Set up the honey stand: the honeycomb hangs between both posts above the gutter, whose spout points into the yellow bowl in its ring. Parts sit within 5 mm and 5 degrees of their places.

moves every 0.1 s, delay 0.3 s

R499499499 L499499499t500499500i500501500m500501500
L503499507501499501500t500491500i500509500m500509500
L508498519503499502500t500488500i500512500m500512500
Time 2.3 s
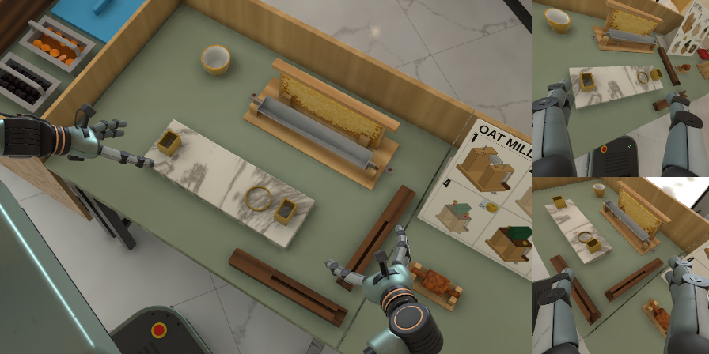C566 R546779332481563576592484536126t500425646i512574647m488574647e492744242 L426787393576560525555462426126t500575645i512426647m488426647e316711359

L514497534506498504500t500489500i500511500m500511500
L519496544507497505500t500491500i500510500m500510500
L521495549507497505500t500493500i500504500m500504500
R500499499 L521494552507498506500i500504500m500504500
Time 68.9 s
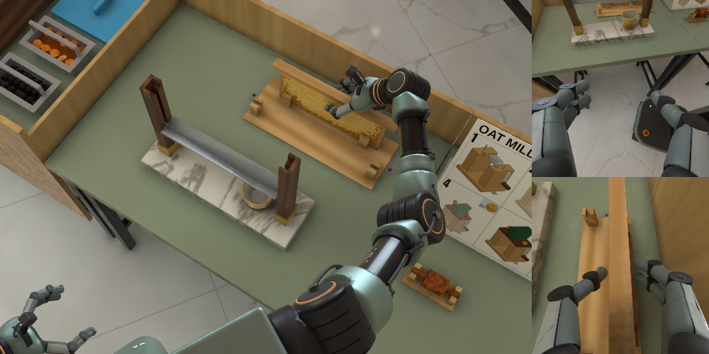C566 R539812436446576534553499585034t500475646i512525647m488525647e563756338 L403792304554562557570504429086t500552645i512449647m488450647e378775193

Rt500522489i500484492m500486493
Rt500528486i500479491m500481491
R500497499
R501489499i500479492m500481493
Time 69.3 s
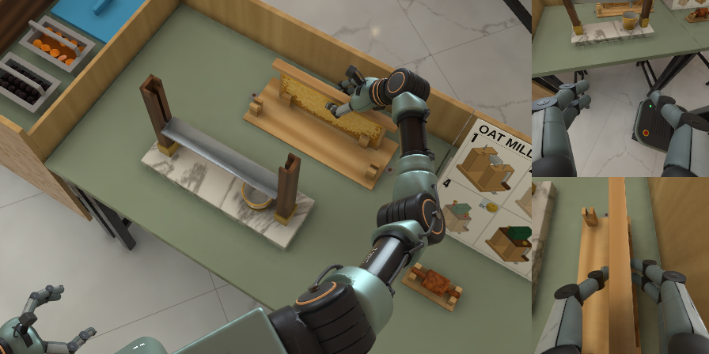C566 R539812436446577535553499585023t500479646i512520647m488519647e563756338 L403792304554562557570504429086t500552645i512449647m488450647e378775193

R501479499
R500466499
R500456497
R500460497
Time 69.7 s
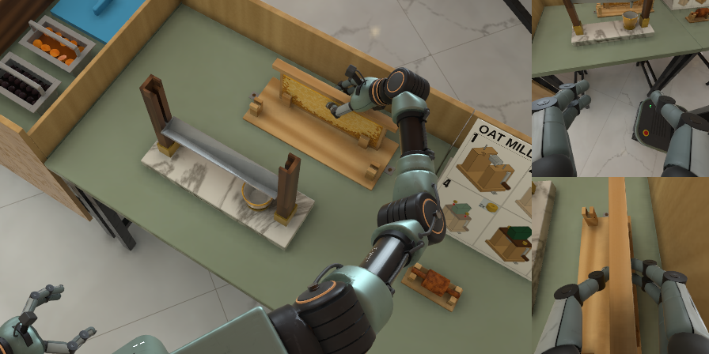C566 R540812436446577534553500585021t500481645i512519647m488519646e564756337 L403792304554562556570504429086t500552645i512449647m488450647e378775193

R499470497
R500486498
R500492499
hold
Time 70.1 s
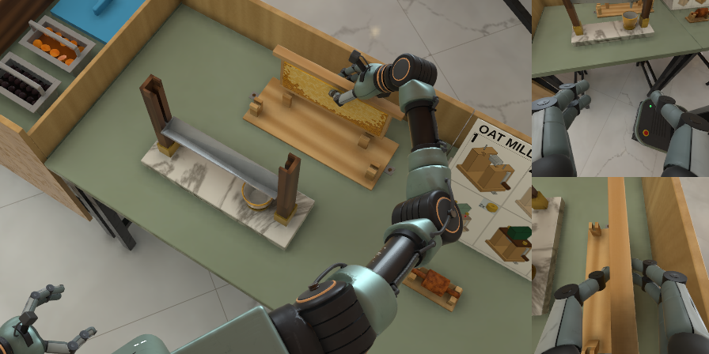C566 R540798436446577535553499585021t500481645i512519647m488519647e569751336 L404792304554562557570504429086t500552645i512449647m488450647e377775193

hold
Ri500478491m500480492
hold
R500494497
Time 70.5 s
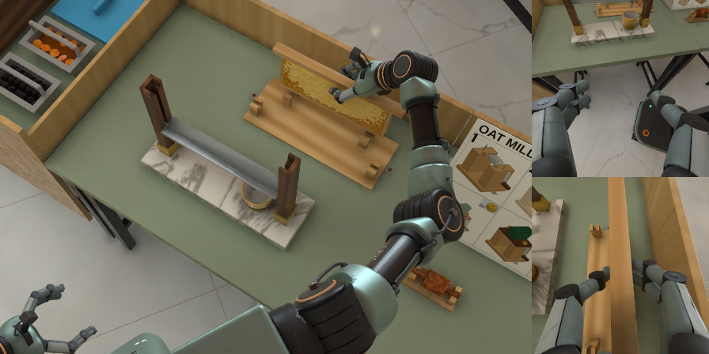C566 R540797437446577534553499585021t500481645i512519647m488519647e570750336 L404792304554562556570504429086t500552645i512449647m488450647e378775193

R499494497
R499494497
hold
hold
R490486496500500500500
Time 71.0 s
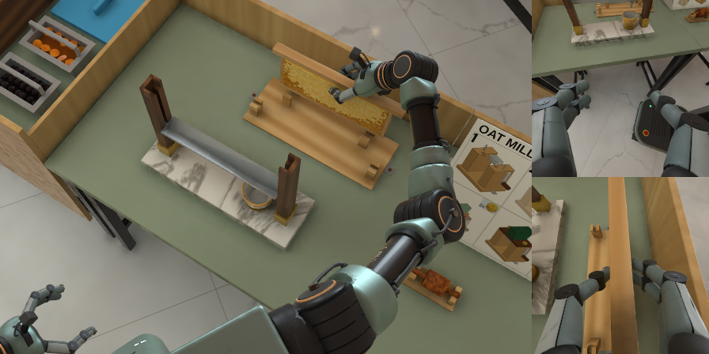C566 R539796437446577534553499585021t500481645i512519647m488519647e570750336 L404792304554562556570504429086t500552645i512449647m488450647e378775193

R478477494
R466468491500499500500
R462464489500499499500
R458461487
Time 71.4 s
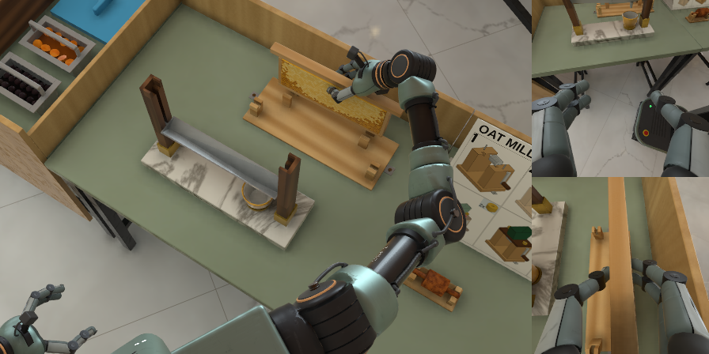C566 R537794436446577534553500585021t500481645i512519647m488519647e570750336 L404792304554562556570504429086t500552645i512449647m488450647e378775193

R458461485
R460463483
R460463481
R460464478
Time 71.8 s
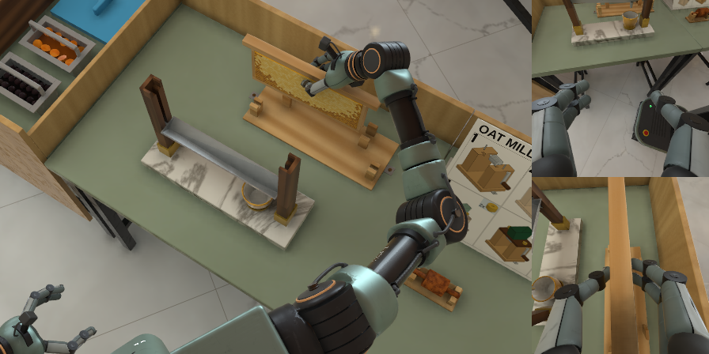C566 R520781432447578534552499585021t500481645i512519647m488519647e571750336 L403792304554562556570504429086t500552645i512449647m488450647e378775193

R458466475501501501500
R459469471
R461473467500501501500
R464479463500501500500
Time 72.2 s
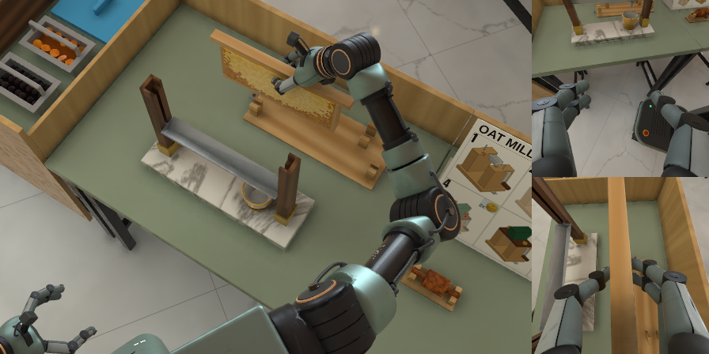C566 R504768424447577534553499585021t500481645i512519647m488519647e568751337 L403792304554562556570504429086t500552645i512449647m488450647e378775193

R466485461
R471491463
R477495466
R480497468501500501500
